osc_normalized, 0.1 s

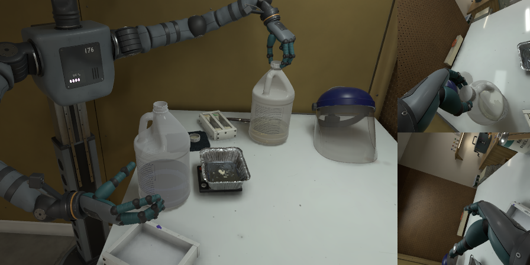R 572 -92 209, 15 93 34, 98 -11 -15, 96, tips 15 -13 123, 21 106 124, 4 106 125, -13 107 122, -28 104 102. L 400 584 301, -1 -1 -100, -100 2 0, 38, tips 15 -20 125, 24 -74 125, 6 -72 125, -10 -43 56, -22 -42 51. Camera 1076 -379 643, -66 58 -48, 66 75 1

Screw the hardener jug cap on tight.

[0.000, 0.000, 0.000, 0.000, 0.000, 0.000, -1.00, 0.000, 0.000, 0.000, 0.000, 0.000, 0.000, 0.000, 0.000, 0.000, 0.000, 0.000, 0.000, 0.000, 0.000, 0.000, 0.000, 0.000, 0.000, 0.000, 0.000, 0.000, 0.15, 0.000, 0.006, 0.001, 0.000, -0.007, 0.000, 0.000, -0.012, 0.001, 0.000, 0.000, 0.000, 0.000, 0.000, 0.000]
